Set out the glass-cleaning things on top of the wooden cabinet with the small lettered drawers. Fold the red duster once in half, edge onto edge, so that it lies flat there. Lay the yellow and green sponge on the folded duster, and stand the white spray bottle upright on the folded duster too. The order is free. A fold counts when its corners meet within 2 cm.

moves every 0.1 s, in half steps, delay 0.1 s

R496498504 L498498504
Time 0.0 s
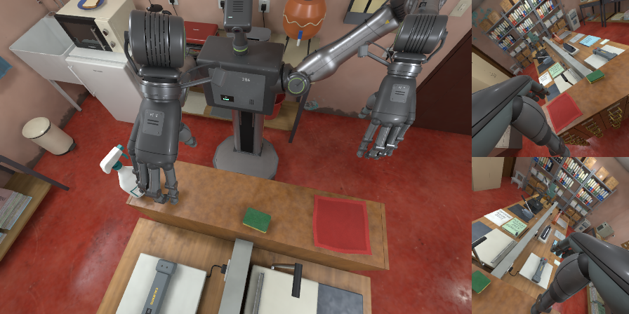C562 R466604299500600500476500403114t518487647i525624648m505625649r485625645l467623622e445614374 L584630337500600500524500597114t518513647i525376648m505376649r485375645l467377622e633594435

R496494504 L498494504
R499484506e504484502 L498484504e498484496
R499470506e502472500 L498468504e498470496
R499454506e502454500 L498452504e498454496
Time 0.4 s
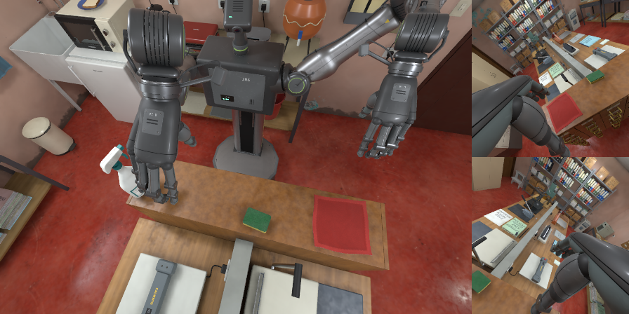C562 R466602299500600500476500403114t518487647i525624648m505625649r485625645l467623622e446613375 L584628337500600500524500597114t518513647i525376648m505376649r485375645l467377622e633593435

R496440504e507436507 L496440504e494442497
R496432504e509422513 L496430504e490434499
R496434504e507428509 L498434504e492436497
R497440506e504440504 L498438504e496442496
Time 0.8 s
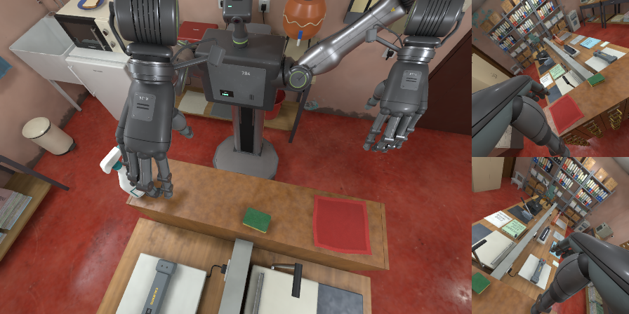C562 R466593299500600500476500403114t518487647i525624648m505625649r485625645l467623622e446603376 L584618337500600500524500597114t518513647i525376648m505376649r485375645l467377622e632585435

R499442506e504442504 L498442504e498444496
R498444504e504442504 L498444502e498444496
R498446504e504444502 L498444504e498444496
R496446504e502444502 L498444504e498446496
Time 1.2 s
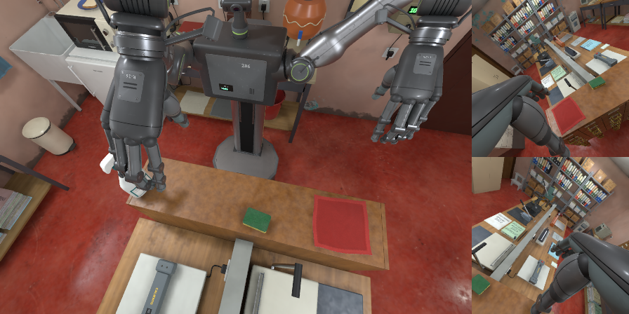C562 R466583299500600500476500403114t518487647i525624648m505625649r485625645l467623622e446593376 L584609337500600500524500597114t518513647i525376648m505376649r485375645l467377622e631575436

R497446506e502446502 L498446504e500446496
R497446506e502446502 L498446504e499446494
R497446506e502448500 L498446504e499446494
R498454504e499458494 L498452504e505450493
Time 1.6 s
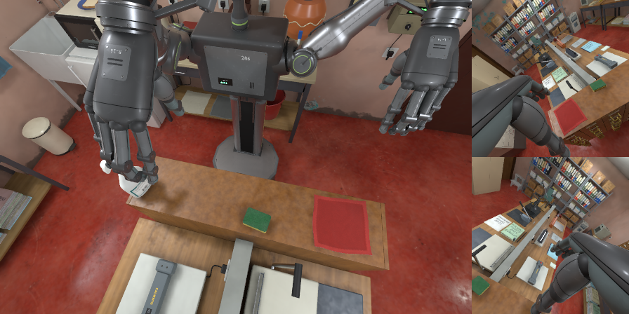C562 R466574300500600500476500403114t518487647i525624648m505625649r485625645l467623622e446584376 L584600337500600500524500597114t518513647i525376648m505376649r485375645l467377622e631566435

R498466504e499472490 L496464504e507460491
hold
hold
hold
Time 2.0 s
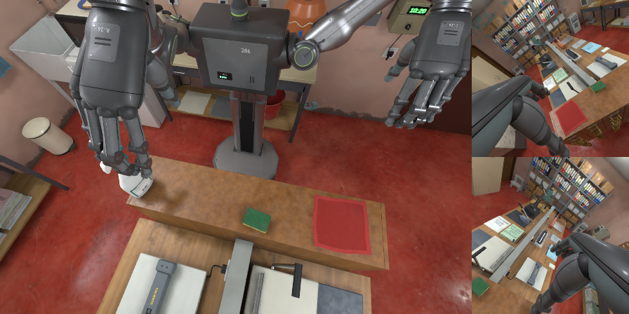C562 R466569299500600500476500403114t518487647i525624648m505625649r485625645l467623622e446579374 L584595337500600500524500597114t518513647i525376648m505376649r485375645l467377622e633559435

L498496504
hold
hold
hold
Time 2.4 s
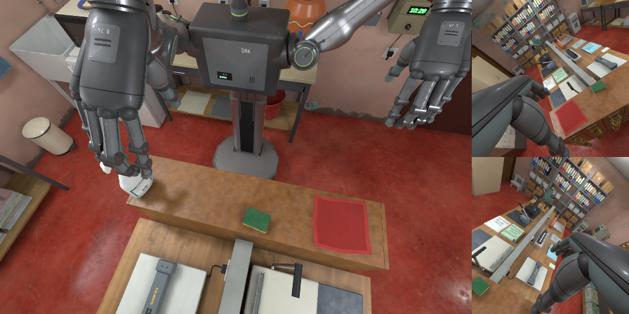C562 R466569299500600500476500403114t518487647i525624648m505625649r485625645l467623622e446579374 L584595337500600500524500597114t518513647i525376648m505376649r485375645l467377622e633559435

hold
R496498504 Li501500500r500513501l500503501
Li502500500m501500500r500549492l502526508
Li503500500m502500500r502569465l507563495
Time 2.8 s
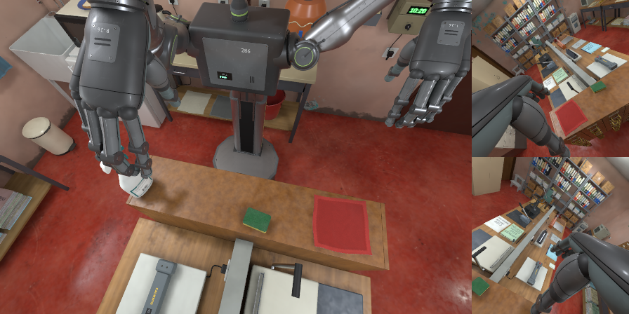C562 R466569299500600500476500403114t518487647i525624648m505625649r485625645l467623622e446579374 L584595337500600500524500597114t518513647i526376649m505376649r485385646l467381624e633559435

Lm502500500r503556438l509570461
Lr502524447l506542446
Lm501500500r501504473l501510460
Ll500499486
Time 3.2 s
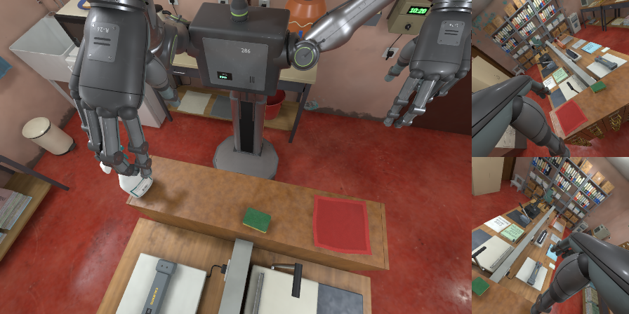C562 R466569299500600500476500403114t518487647i525624648m505625649r485625645l467623622e446579375 L584595337500600500524500597114t518513647i528376648m507376649r488453582l475455582e633559435

Ll500498495
Lr500499499l501499496
L500502502l501500498
L504508498500498498500l500500499
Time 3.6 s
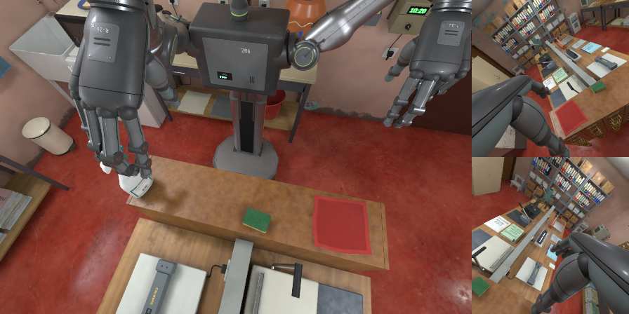C562 R466569299500600500476500403114t518487647i525624648m505625649r485625645l467623622e446579375 L584595337500600500524500597114t518513647i528376648m508376649r488452579l475453572e633559435

L507518493
L511528487500498496500l500500499
L514538480502498496500
L520546476501496494500
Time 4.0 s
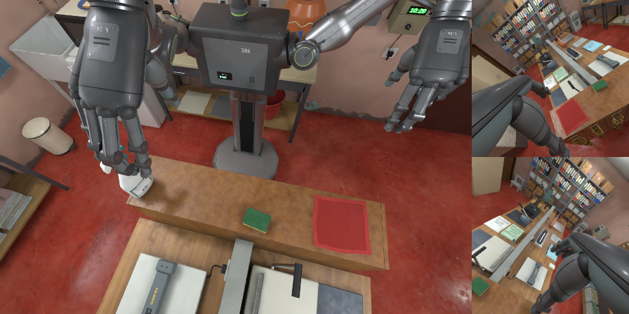C562 R466569299500600500476500403114t518487647i525624648m505625649r485625645l467623622e446579375 L586598335501600500523499597114t518513647i528376648m508376649r488452579l474453571e634560433

L523554471501496494500
L525562469499496494500
L527572467499496492500
L529582467499496492500
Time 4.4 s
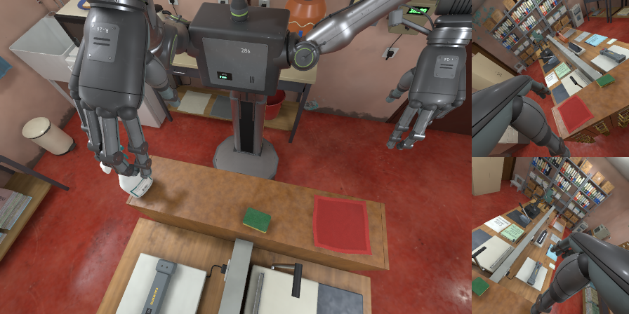C562 R466569299500600500476500403114t518487647i525624648m505625649r485625645l467623622e446579375 L590608329504600501521498598114t518513647i528376648m508376649r488452579l474454571e637564428

L531588465499496492500
L531596465499496492500
L529602465497496492500
L527606469497498492500
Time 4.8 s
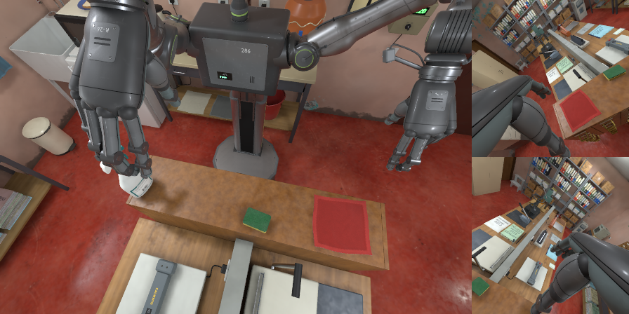C562 R466569299500600500476500403114t518487647i525624648m505625649r485625645l467623622e445579375 L596623322509600502519497598114t518513647i528376648m508376649r488452579l474454571e642571421

L525610471495498492500
L524614475493500493500
L522616480491500495500
L518616484492502497500
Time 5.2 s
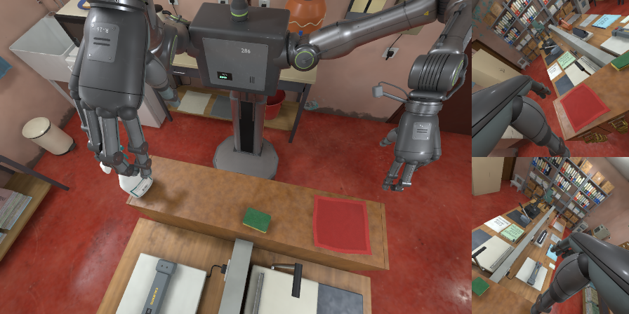C562 R466569299500600500476500403114t518487647i525624648m505625649r485625645l467623622e445579374 L601645316513599499518499598114t518513647i528376648m508376649r488452579l474454571e650585412

L515614488490502499500
L511612493490502499500e530576481
L506606497488502501500e529578487
L504598502486502501500e523572494
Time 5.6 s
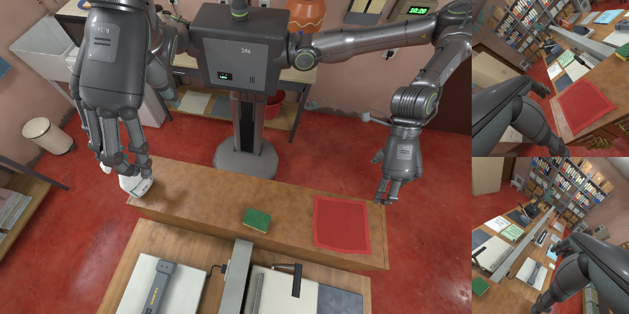C562 R466569299500600500476500403114t518487647i525624648m505625649r485625645l467623622e445579374 L603662313513599494519503598114t518513647i528376648m508376649r488452579l474454571e655597409

L499592506484502504500e528586495
L499586508484502504500e528590501
L497578508482502506500e527594507
L493570511482502506500e527596513
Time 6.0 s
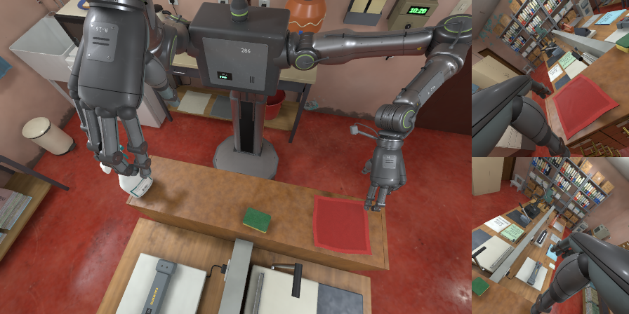C562 R465569299500600500476500403114t518487647i525624648m505625649r485625645l467623622e445579374 L603678312511598486520512597114t518513647i528376648m508376649r488452579l474454571e659609408

L491562511481502508500
L489556513481502508500
L487548513481500510500
L486542518483500510500
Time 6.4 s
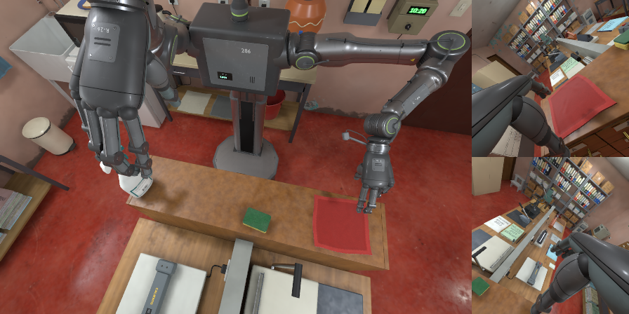C562 R466569299500600500476500403114t518487647i525624648m505625649r485625645l467623622e445579374 L601689313506597475520523595114t518513647i528376648m508376649r488452579l474454571e663622410

L486536518483500510500
L486530518483502508500
L484526520483502508500
L484522520483500510500
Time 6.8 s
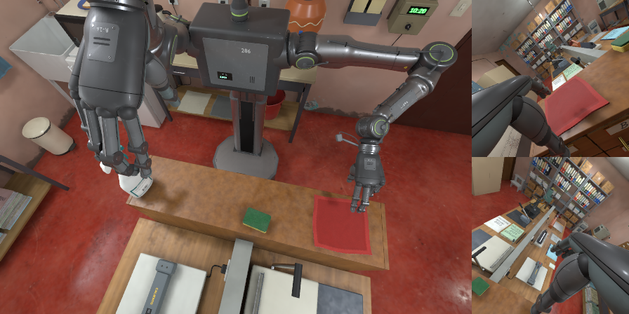C562 R466569299500600500476500403114t518487647i525624648m505625649r485625645l467623622e445579375 L598696314501594466519533592114t518513647i528376648m508376649r488452579l474454571e665635414

L484518522485500510500
L486514520487500509500
L488512519489500507500
L488508517489500507500
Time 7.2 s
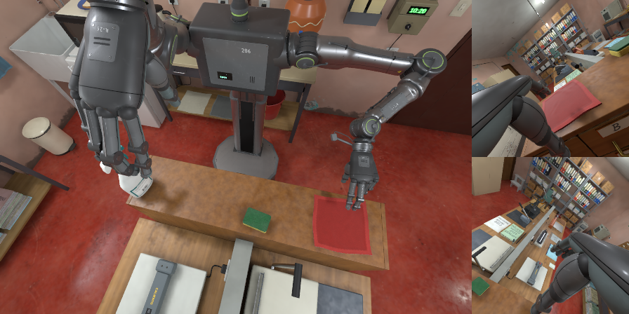C562 R466569299500600500476500403114t518487647i525624648m505625649r485625645l467623622e445579375 L596699317496591458517542589114t518513647i528376648m508376649r488452579l474454571e666644419

L490506517491500507500
L491504515490500505500
L491502513492500505500
L493502511
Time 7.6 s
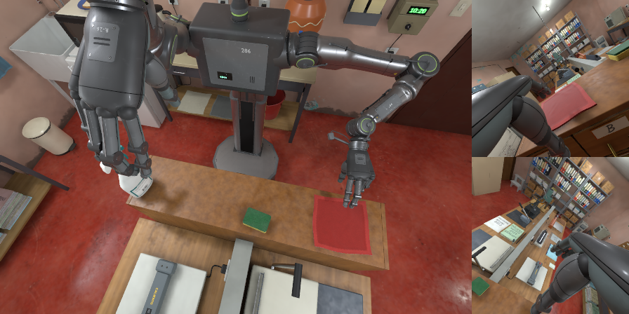C562 R466569299500600500476500403114t518487647i525624648m505625649r485625645l467623622e445579375 L594701319493588452515548586114t518513647i528376648m508376649r488452579l474454571e666651423

L495500509496502502500
hold
hold
hold
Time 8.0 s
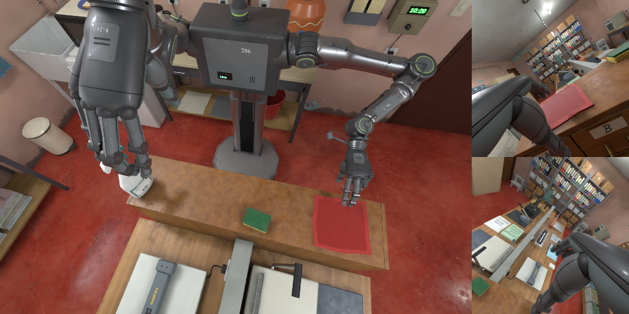C562 R466569299500600500476500403114t518487647i525624648m505625649r485625645l467623622e445579375 L593701319491587451515550585114t518513647i528376648m508376649r488452579l474454571e666653424

hold
hold
L499496506
L499494508
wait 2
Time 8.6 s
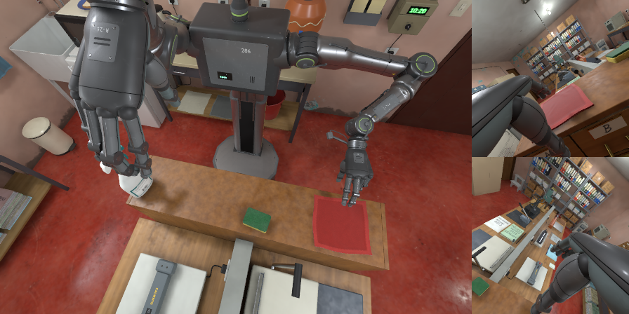C562 R466569299500600500476500403114t518487647i525624648m505625649r485625645l467623622e445579375 L593701320491587451515550585114t518513647i528376648m508376649r488452579l474454571e666652424

L498496504
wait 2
L498504502t500498501i500504501m500502500
L498510500t500495501i500508501m500506500
L498516500t500492501i500510500m500509500
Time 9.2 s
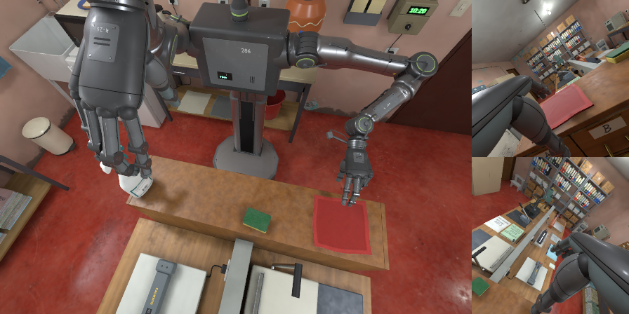C562 R466569299500600500476500403114t518487647i525624648m505625649r485625645l467623622e445579375 L593701320491587451515550585114t518513647i528377649m508376649r488452579l474454571e666652424

L498516500t500490501i500510500m500510500
L498516500t500491500i500509500m500510500
L498516498500498500500t500494500i500510500m500510500
L498516498i500510500m500510500
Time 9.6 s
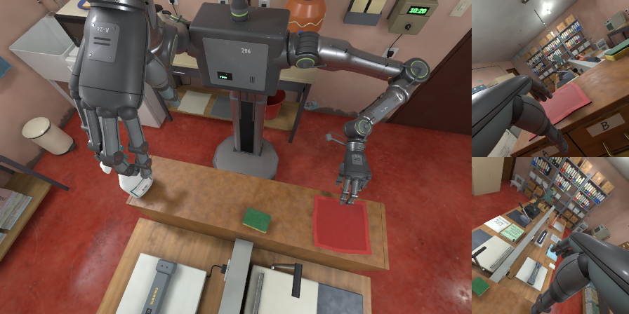C562 R466569299500600500476500403114t518487647i525624648m505625649r485625645l467623622e445579375 L593704319491587451515550585094t518501650i528391649m507388649r488452579l474454571e665660426

L498518498t500498499i500504500m500505500
L498518498t500494500i500503500m500505500
L500518498t500491500m500504500
L498516498t500501500i500501500m500501500
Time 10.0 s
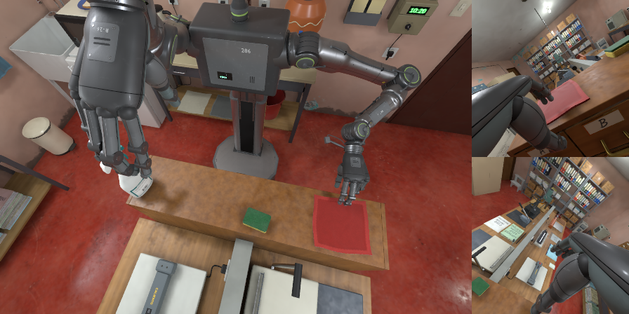C562 R466569299500600500476500403114t518487647i525624648m505625649r485625645l467623622e445579375 L593707318492587451514550586080t518496648i528400649m507398649r488452579l474454571e663668427

L498516500t500497500i500504500m500503500r500500499l501500499
L498516500t500500499i500501500m500501500r500501500l501500500
L498518498t500497500m500501500
L498518498t500496500r500500501
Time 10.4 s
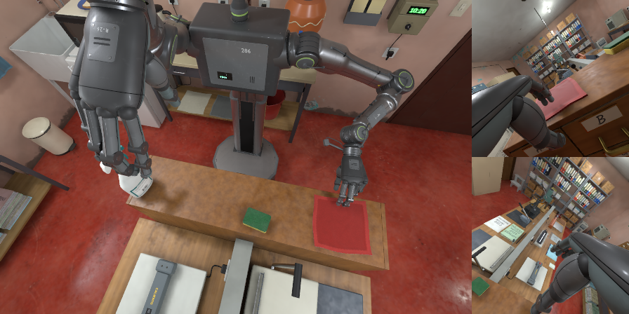C562 R466569299500600500476500403114t518487647i525624648m505625649r485625645l467623622e445579375 L593711317492587451514550586072t518492648i528403649m507401649r488452578l475454570e661674428

L498516498t500495500i500501500m500502500r500499500
L498516498t500499500i500499500m501500500
L498516498t500499500i500499500m500501500
Lm500499500
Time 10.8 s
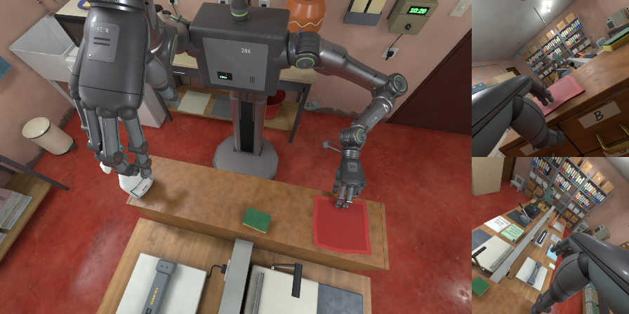C562 R466569299500600500476500403114t518487647i525624648m505625649r485625645l467623622e445579375 L592714317492587451514550586068t518488648i528402649m508402649r488452579l475454571e659680429

hold
L503504508498500500500
L505504512496502500500
L512506521492502501500
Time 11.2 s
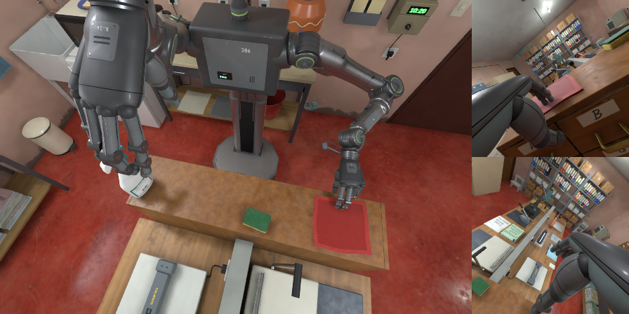C562 R466569300500600500476500403114t518487647i525624648m505625649r485625645l467623622e445579375 L592715317491586450514551585070t518488648i528400649m508400649r488452578l475454571e658683431

L517506530488504501500i500502500
L522506540486506503500m499503500
L523506546484508504500i500503500
L523508546484508504500
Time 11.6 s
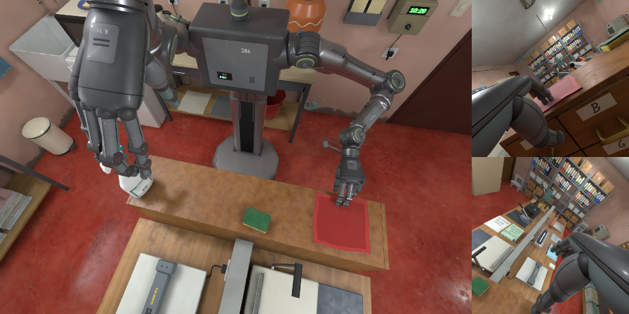C562 R466569299500600500476500403114t518487647i525624648m505625649r485625645l467623622e445579375 L594716320490583445516556581071t518488648i528400649m508399649r488452578l475454571e660679436

L519508544486508503500i500503500m500503500
L516506535490506503500
L510502523490504503500t500499500
L504494500482502504500i500501500m500501500
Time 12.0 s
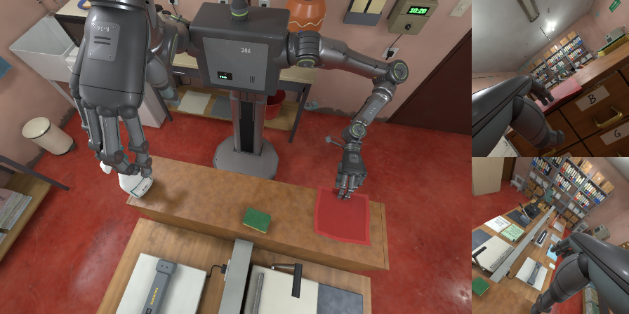C562 R466569300500600500476500403114t518487647i525624648m505625649r485625645l467623622e445579375 L598717326485578439518563576070t518488648i528400649m507400649r488452578l475454571e662674445

L496486478471500507500t500495500i500502500m500503499r500500499l500500499
L491484469465500510500t499499500i500501500m500502500r500501500l499500500
L491488469465500510500t499497500i500504500m500504500l500500501
L489490475471500507500t500496500i500505500m500505500r500500501l500500501
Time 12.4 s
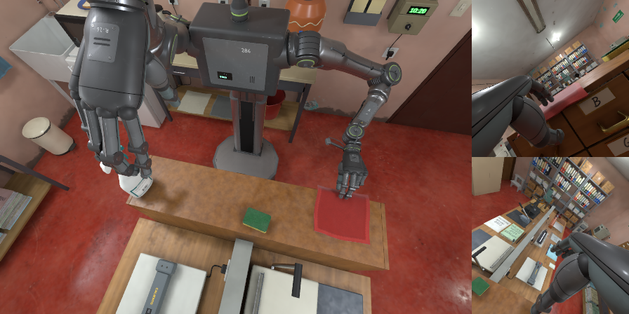C562 R466569299500600500476500403114t518487647i525624648m505625649r485625645l467623622e445579375 L598715323482568429516573566065t518485648i528402649m507403649r488452578l475454570e659682448

L492484483t500496500i500505500m500505500
L493476491t500496500i500505500m500505500
L496464498t500496500i500505500m500505500
L498462504498500500500t500496500i500505500m500505500
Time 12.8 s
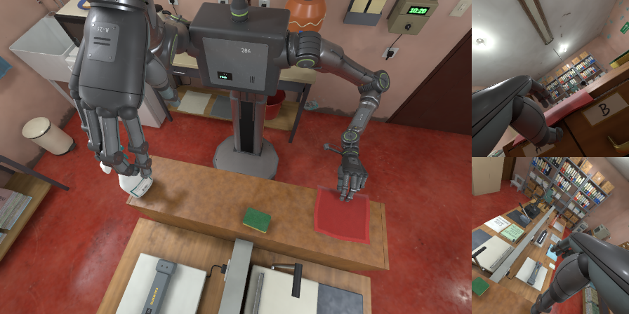C562 R466569299500600500476500403114t518487647i525624648m505625649r485625645l467623622e445579375 L597713319481558421513582556055t518481648i528408649m507409649r488452579l474454571e654691448

L499466508t500496500i500505500m500504500
L499476508t500496500
L499484506m500502500r500500499l501500499
Lt499500500m500501500
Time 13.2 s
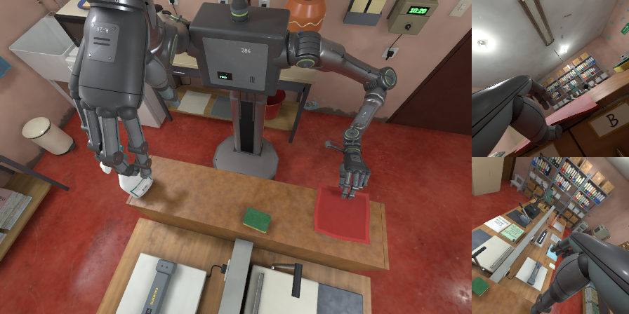C562 R466569299500600500476500403114t518487647i525624648m505625649r485625645l467623622e445579375 L597707319480557420513582556044t518476648i528415649m507414649r488452579l474454571e658685447

Lt500499500
hold
hold
L498500504t500497500i500502500m500502500r500500501
L499502506t500496500r500499500
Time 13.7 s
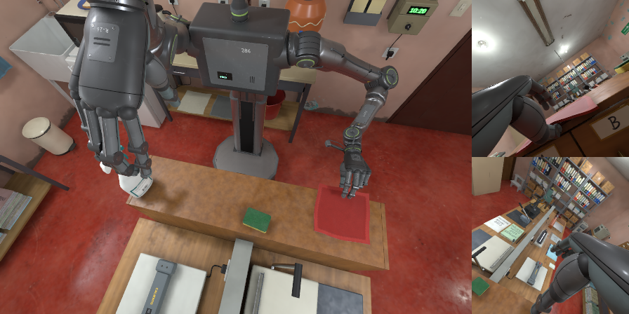C562 R466569299500600500476500403114t518487647i525624648m505625649r485625645l467623622e445579375 L597707319480557420513582556041t518474648i528415649m507415649r488452578l475454571e658684446

L499504506t500492498i500504499m500504499r500499498l500500498
L501504508t500498500i500503500m500502500r499500500l500500501
Lt500497500i500505500m500504500r500500501l500500501
L501502508m500504501
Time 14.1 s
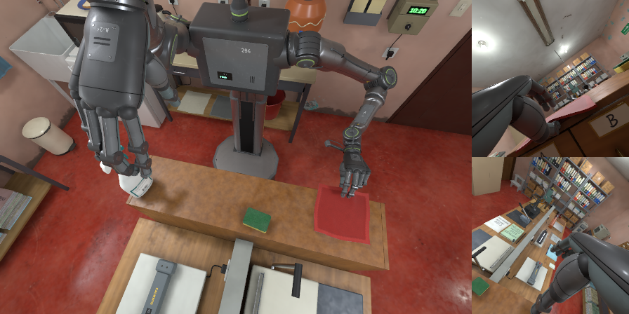C562 R466569299500600500476500403114t518487647i525624648m505625649r485625645l467623622e445579375 L597708320480557420513582556032t518469648i528419649m507419649r488452578l475454570e658684447

L499504506t500496500i500505500m500504500
L499504508t500496500i500505500m500505500
L499504506t500496500i500505500m500505500
L499502508t500496500i500505500m500505500
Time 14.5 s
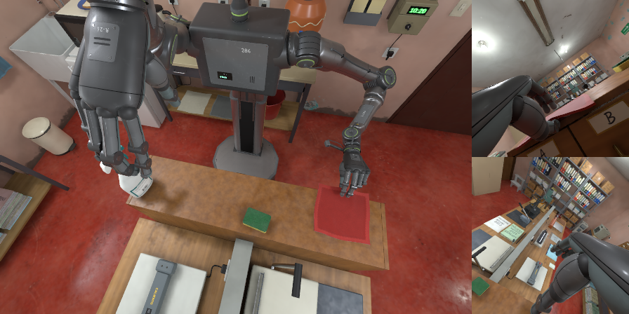C562 R466569299500600500476500403114t518487647i525624648m505625649r485625645l467623622e445579375 L597709321480557420513582556020t518464648i528426649m507426649r489452579l475454571e657685448

L499504506t500496500i500505500m500505500
L499504508t500496500i500505500m500505500
Lt500496500i500505500m500505500
L501502506t500496500i500505500m500505500
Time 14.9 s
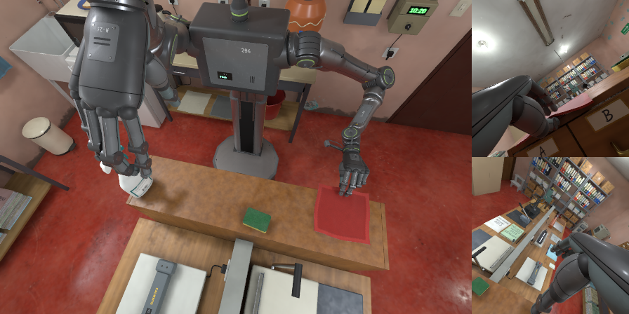C562 R466569299500600500476500403114t518487647i525624648m505625649r485625645l467623622e445579375 L597710321480557420513582556010t518460648i528432649m507431649r489452579l475454571e657686449

L501502506t499496500i500506500m500505500
Lt499496500i500506500m500505500
Lt500496500i500506499m500505500
Lt500495500i500506499m500506500
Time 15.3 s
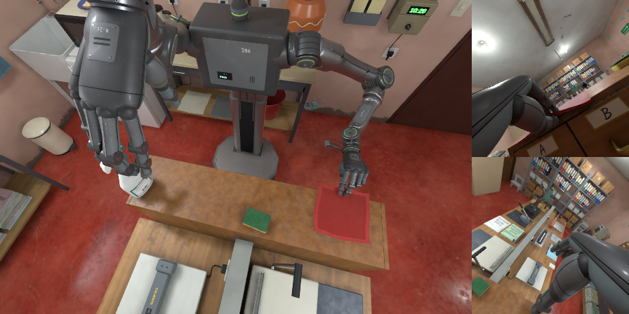C562 R466569299500600500476500403114t518487647i525624648m505625649r485625645l467623622e445579375 L597710322480557420513582556001t518456648i529438650m507437650r489452579l475454571e657686450

Lt500493500m500506499
L498496502t501495498i499502499m500503498
L498486498508502497500t501487496i498505498m500507496r500500498l500500499
L495474492516502496500t502482494i497508497m499510495r500500496l501500497
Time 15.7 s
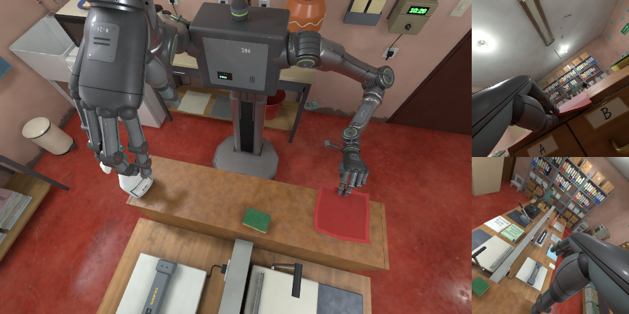C562 R466569299500600500476500403114t518487647i525624648m505625649r485625645l467623622e445579375 L597710322480557420513582556000t517456649i529440649m508439651r489452579l475454571e657686450

L492466485523502494500t502481494i497509497m499511495
L492466477527500493500r500500496l501499497
L489468473529500491500r500500497l501499497
L489472469531500491500t502480494r500500497l501499497
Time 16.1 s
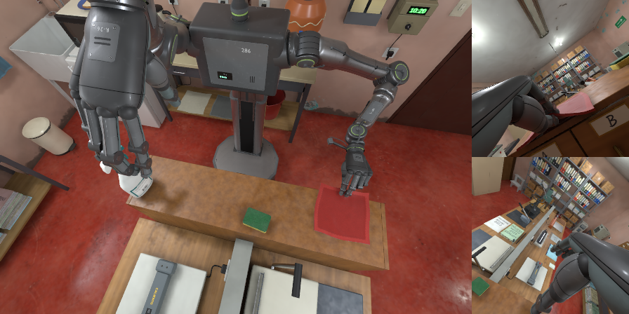C562 R466569299500600500476500403114t518487647i525624648m505625649r485625645l467623622e445579375 L597706319482568429516573566000t517457649i528442649m508439651r489452574l475453567e662674442

L489476469533500491500r499500497l500500497
L489478467533500491500r499499497l500500497
L489482467531500491500r500499497
L488484465531500493500r500499497l500499498
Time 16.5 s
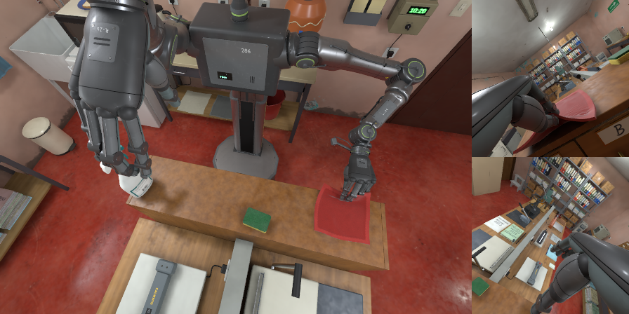C562 R466569299500600500476500403114t518487647i525624648m505625649r485625645l467623622e445579374 L595703313486581443520559578000t517457649i528442649m509439651r488451570l475452563e665662429

L488486463531500493500r500499498
L486486461533500493500r499499498l500499499
L486490459537500490500r499498499l500499499
L484492457539500490500l500499499
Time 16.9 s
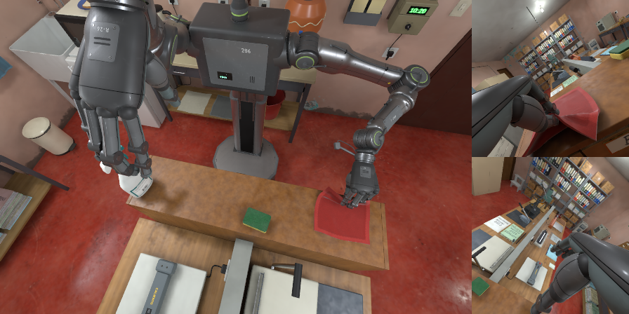C562 R466569299500600500476500403114t518487647i525624648m505625649r485625645l467623622e445579375 L594702307490590459521543588000t517457650i528442649m509440651r488450567l474451561e663661418

L481494456543502490500r500499499
L479496452543502490500r500499499
L479498450545502489500
L479502450543502490500
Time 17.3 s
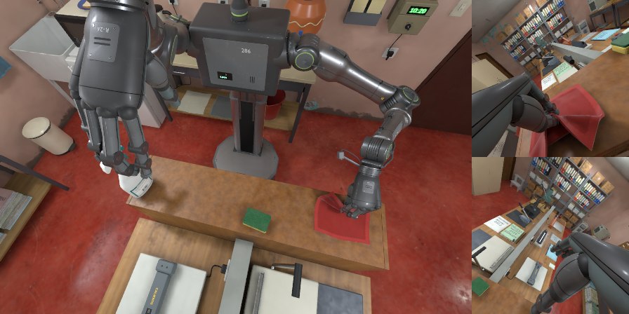C562 R466569299500600500476500403114t518487647i525624648m505625649r485625645l467623622e445579374 L592702299495598482523519595000t517457650i528442649m508440650r488449566l474450560e655672402

L481504450541502490500
L480506446541500490500
L480508442543500488500
L478512440545500487500
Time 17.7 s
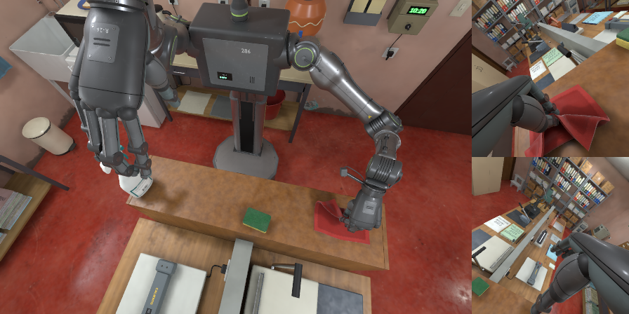C562 R466569299500600500476500403114t518487647i525624648m505625649r485625645l467623622e445579374 L589703291501600507524494597000t517457650i528443649m508440650r488449566l474450560e639682381

L478514444541500488500
L481512454533500489500
L487508469523500492500
L494504484
